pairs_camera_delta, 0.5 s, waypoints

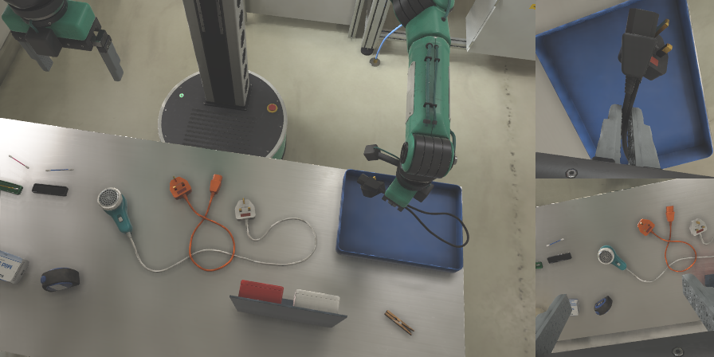R -301 -180 683, 0 41 91, 99 15 -7, 110. L 284 44 942, 1 40 91, 62 -72 31, 8. Camera 1876, -1 -41 -91

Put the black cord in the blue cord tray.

R: position x=+0 y=+0 z=+0 rotation rx=-0.1 ry=+0.0 rz=+0.0 | L: position x=+7 y=+2 z=+68 rotation rx=-0.5 ry=-0.8 rz=-1.0 grip=-8
